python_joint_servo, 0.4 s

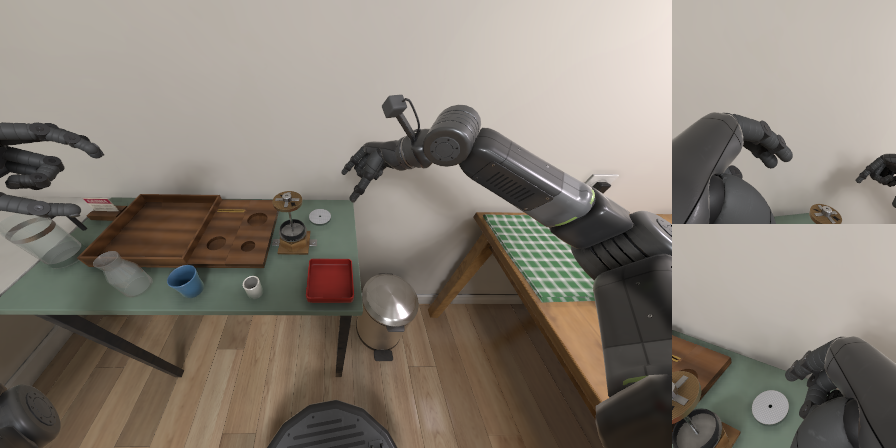R joints 86 50 -63 106 75 -60 68, 555 -112 206, 0 61 -79, 100 0 0, 61, tips 15 -5 125, 15 97 126, 6 44 74, -10 40 66, -21 39 60. L joints 42 37 28 118 94 -87 36, 422 271 336, 15 -87 -46, -89 8 -45, 69, tips 15 -4 124, 24 -86 126, 6 -90 125, -10 -40 66, -21 -39 59. Torso joints 212. Base. Camera 139 -12 500, 69 -12 -71, -15 -99 2
right.servo_j([1.501, 0.875, -1.105, 1.853, 1.309, -1.049, 1.190])
right.gripper.move(0.061)
right.move_thumb(0.015, -0.005, 0.125)
right.move_index(0.015, 0.097, 0.126)
right.move_middle(0.006, 0.044, 0.074)
right.move_ring(-0.010, 0.040, 0.066)
right.move_little(-0.021, 0.039, 0.060)
left.servo_j([0.725, 0.638, 0.495, 2.064, 1.634, -1.519, 0.626])
left.gripper.move(0.069)
left.move_thumb(0.015, -0.004, 0.124)
left.move_index(0.024, -0.086, 0.126)
left.move_middle(0.006, -0.090, 0.125)
left.move_ring(-0.010, -0.040, 0.066)
left.move_little(-0.021, -0.039, 0.059)
torso.move(0.212)
base.move(0.000, 0.000, 0.000)

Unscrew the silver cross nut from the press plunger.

right.servo_j([1.478, 0.844, -1.112, 1.763, 1.318, -1.015, 1.117])
right.gripper.move(0.038)
right.move_thumb(0.015, 0.012, 0.127)
right.move_index(0.015, 0.080, 0.128)
right.move_middle(0.006, 0.044, 0.070)
right.move_ring(-0.010, 0.040, 0.062)
right.move_little(-0.021, 0.039, 0.056)
left.servo_j([0.891, 0.608, 0.203, 1.949, 1.602, -1.562, 0.375])
left.gripper.move(0.039)
left.move_thumb(0.015, -0.021, 0.124)
left.move_index(0.024, -0.074, 0.126)
left.move_middle(0.006, -0.074, 0.125)
left.move_little(-0.021, -0.039, 0.060)
